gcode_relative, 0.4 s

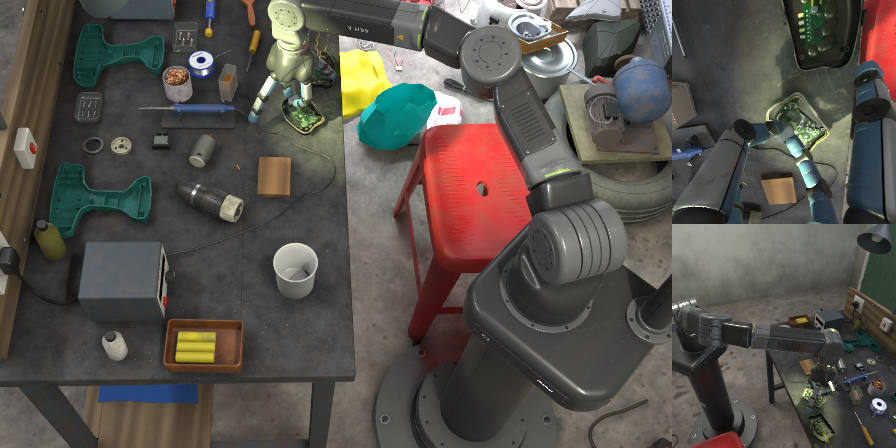R 9 -635 49, 0 0 -100, 17 99 0, 11, tips 0 -12 146, 100 0 140, 0 15 146, -98 0 142. Camera 763 106 1293, -41 -32 -85, -68 73 5

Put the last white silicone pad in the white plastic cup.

G91 G1 X42.0 Y42.6 Z56.6 A0.0 B0.0 C0.0 S0.0
M100 (thumb) 0.0 -3.0 1.4
M100 (index) -4.7 0.0 2.8
M100 (middle) 0.1 2.6 1.4
M100 (ring) -2.4 0.0 -1.9
